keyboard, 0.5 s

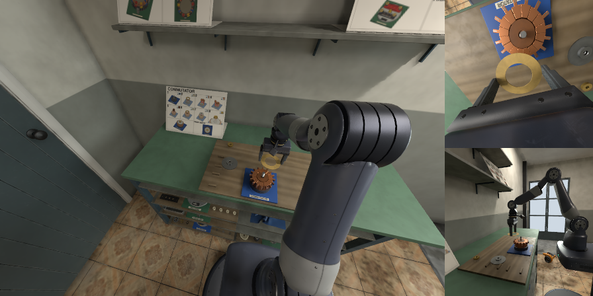R 236 556 458, 0 100 0, -98 0 21, 94. Base. Camera 690, 0 72 70, 100 0 0

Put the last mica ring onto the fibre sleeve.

> a39 f8 s59 x12
